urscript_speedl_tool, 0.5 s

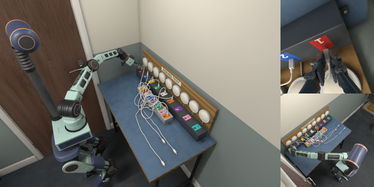R -31 907 1412, 69 70 18, -25 0 97, 11. Base. Camera 1024, -3 66 75, 100 4 0

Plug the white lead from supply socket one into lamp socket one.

speedl(in_tool([0.018, 0.000, 0.016, 0.00, 0.00, 0.00]), a=5)
rq_move(243)
set_base([0.000, 0.000, 0.000])
